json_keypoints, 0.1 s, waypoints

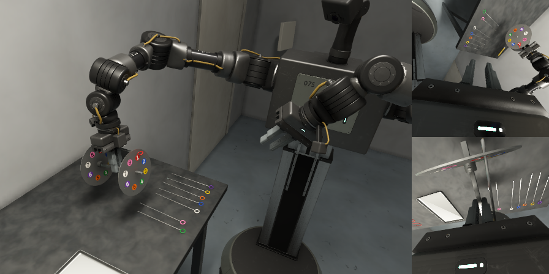R 554 -528 1021, 7 19 -98, -100 8 -6, 8. L 457 -108 1198, -11 -61 -78, 37 -76 54, 24. Camera 1127 -26 1576, -81 -31 -50, -41 91 9
{"right": {"points": [545.8, -550.8, 1138.6, 568.0, -528.7, 1022.0, 540.4, -526.6, 1020.4]}, "left": {"points": [470.3, -34.2, 1291.8, 464.7, -124.0, 1209.5, 448.4, -91.0, 1186.2]}}

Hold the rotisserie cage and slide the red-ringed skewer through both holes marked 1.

{"right": {"points": [563.5, -609.2, 1120.0, 583.5, -596.4, 1002.0, 563.7, -594.9, 1000.4]}, "left": {"points": [469.2, -34.6, 1292.3, 464.6, -124.2, 1209.7, 448.0, -91.3, 1186.4]}}
